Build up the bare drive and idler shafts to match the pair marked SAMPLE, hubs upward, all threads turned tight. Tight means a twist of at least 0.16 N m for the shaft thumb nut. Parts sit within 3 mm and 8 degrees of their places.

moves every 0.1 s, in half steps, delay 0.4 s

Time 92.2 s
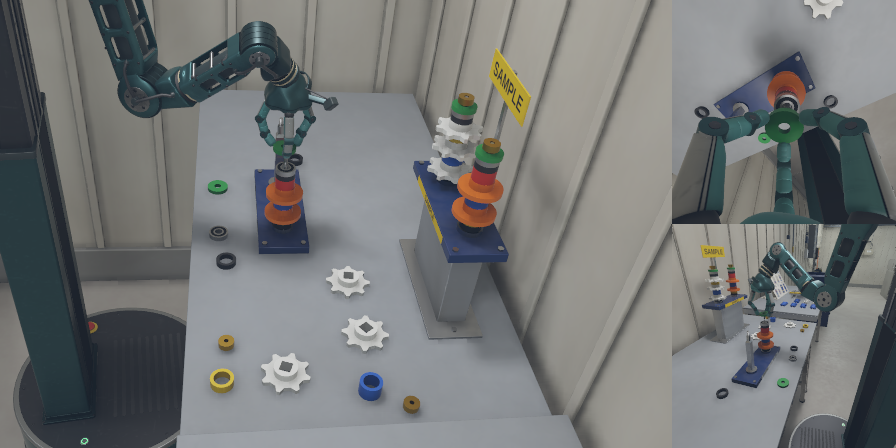C539 R494696551500600500419500441042t500471652i525515652m474515652e424671555

R502516499
R503522501
R501522502
R500522500
R498522501
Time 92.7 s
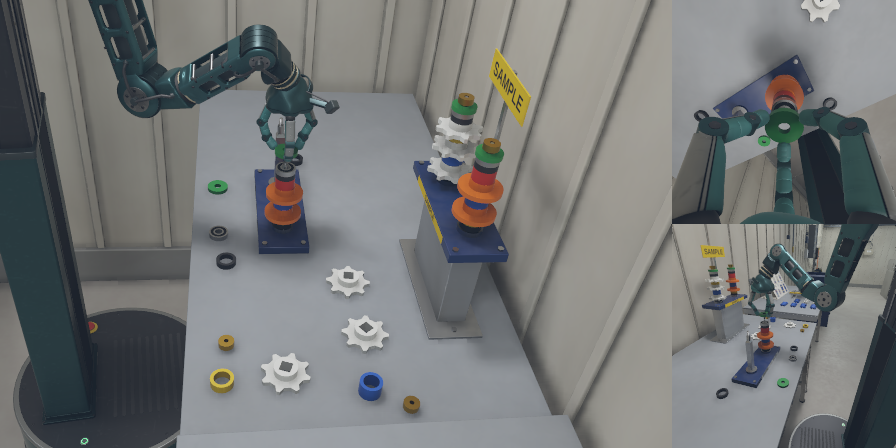C539 R494697551500600499419500441042t500471652i525515652m474515652e424671555

R498520501
R500516500i495496498m506496498
hold
hold
R500500500
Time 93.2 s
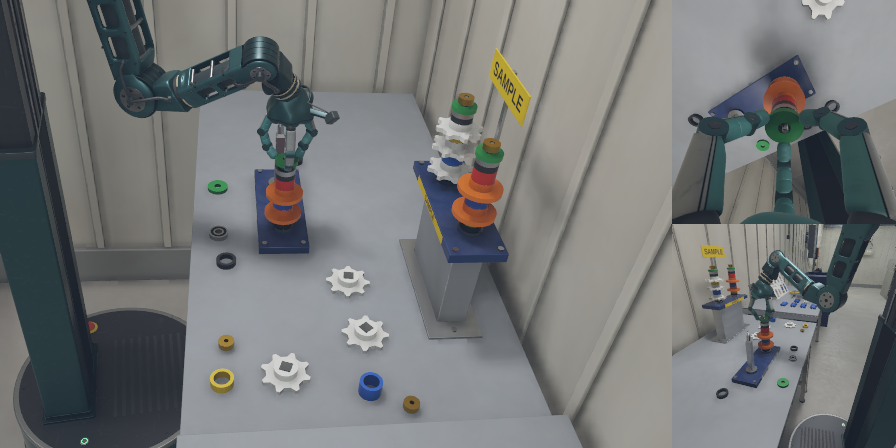C539 R494703551500600499419499441042t500471652i525515652m474515652e421672556

hold
Rt500504499i496497499m504497499
R500502500t500501500i499499500m501499500
Rt500499500i501500500m499500500
Rt500499500i501501500m499501500
R501500502t500498500i502501500m498501500
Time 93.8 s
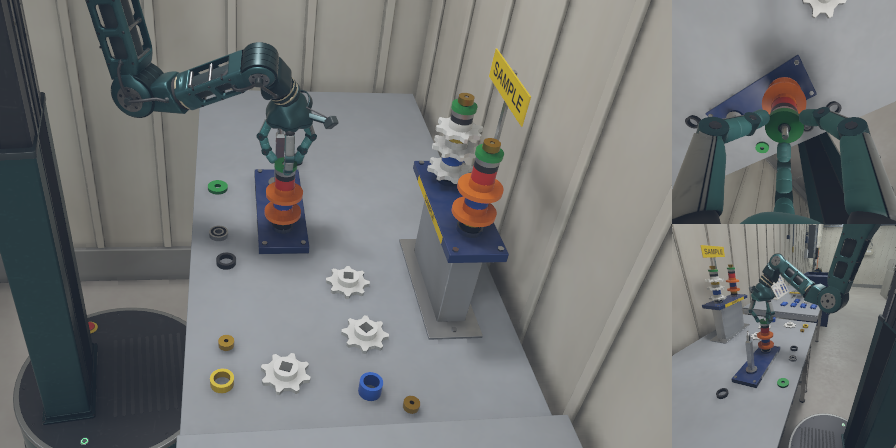C539 R494704551500600499419499441043t500471652i525515652m474515652e421672556

R501498502t500497500i502501500m498501500
R502494499t500493500i505503500m495503500
R501476497m496502500
R498462492501502502500
R494462471501510502500t500498500
R491476445500516500500
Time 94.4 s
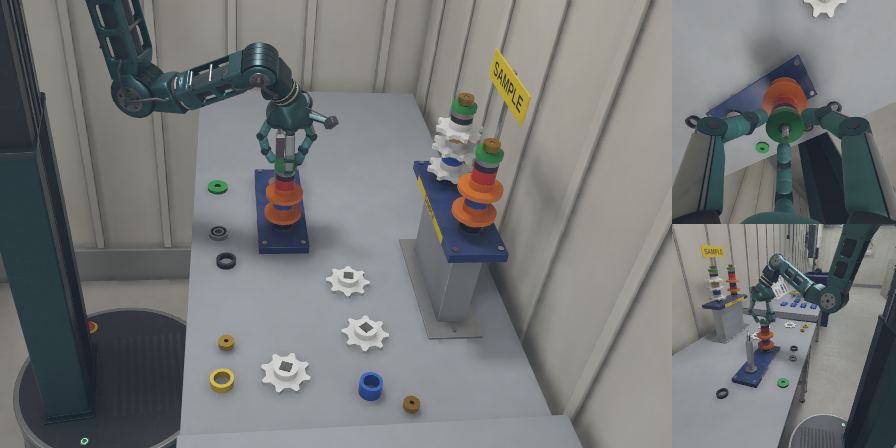C539 R494704551500600499419499441049t500468652i528516652m471517652e421672556

R484504419500522500500
R478530404500528500500
R474546397500530500500i501500500
R472550398498530501500
R473554400498530501500
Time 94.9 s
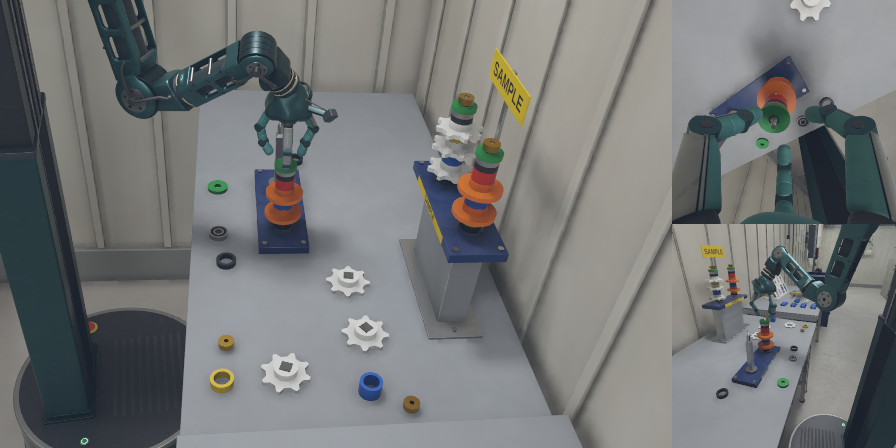C539 R493697543500600500415500448058t500462652i532519652m468519652e423671553

R474554401498530501500
R474554401497530499500
R473554400497530499500
R473554400497528499500
R473552400498528501500
